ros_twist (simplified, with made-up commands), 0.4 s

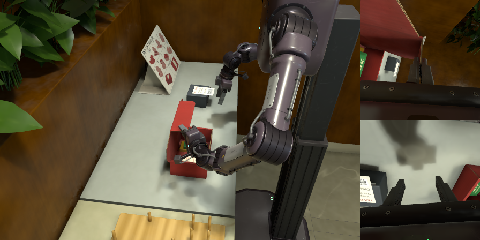R 261 -277 141, 21 7 -97, -19 98 3, 59. L 394 102 236, 55 -84 -6, 13 1 99, 2. Base. Camera 245 1082 1027, 13 -79 -60, -99 -15 -2

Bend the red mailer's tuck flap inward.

right_twist: {linear: {x: 0.001, y: -0.001, z: -0.001}, angular: {x: 0.00, y: 0.00, z: 0.00}}
right_gripper: {position: 0.059}
left_twist: {linear: {x: 0.008, y: 0.000, z: -0.053}, angular: {x: -0.05, y: -1.36, z: 0.00}}
left_gripper: {position: 0.000}
cmd_vel: {linear: {x: 0.000, y: 0.000}, angular: {z: 0.000}}
